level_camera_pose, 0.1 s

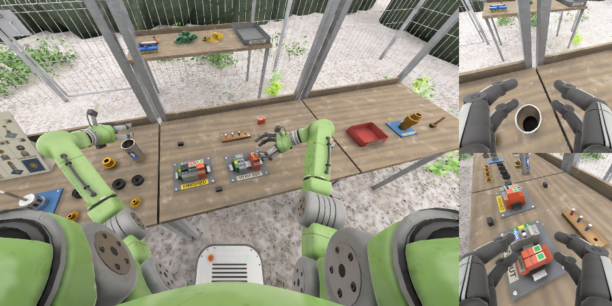R 137 580 438, -79 60 12, 15 1 99, 60, tips 18 -39 147, 18 37 147, -18 37 147, -18 -37 147. L -467 494 481, 6 57 82, 100 1 -8, 54, tips 18 35 147, 18 -35 146, -18 -35 146, -18 35 147. Base. Head 0 54. Camera 706, 0 81 58, 100 0 0
R534645360421560512515501599060t500500500i500500500m500500500r500500500 L383623370506557582600501492054t500500500i500500500m500500500r500500500 B500500500 E500500

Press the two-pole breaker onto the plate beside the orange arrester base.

R546645363427561530538500592091t500483500i500518500m500518500r500482500 Lr500501500
